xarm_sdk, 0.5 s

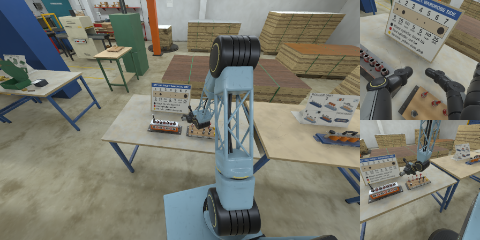R 760 -32 202, 86 10 -51, 21 -96 17, 28, tips 0 -29 176, 30 125 157, 0 22 178, -30 125 157. Camera 20 187 907, 69 -14 -71, -20 -98 0
arm.set_servo_cartesian([759.7, -32.2, 202.1, 161.7, -57.6, 27.8])
arm.set_gripper_position(157)
arm.move_thumb(0.0, -29.1, 175.7)
arm.move_index(30.3, 124.5, 157.2)
arm.move_middle(0.0, 22.3, 178.0)
arm.move_ring(-30.3, 124.7, 156.9)

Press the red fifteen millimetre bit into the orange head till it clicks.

arm.set_servo_cartesian([747.8, -91.1, 198.4, 166.1, -53.0, 41.2])
arm.set_gripper_position(106)
arm.move_thumb(0.0, -23.4, 174.7)
arm.move_index(30.3, 123.5, 158.2)
arm.move_middle(0.0, 13.5, 175.6)
arm.move_ring(-30.3, 123.1, 157.7)
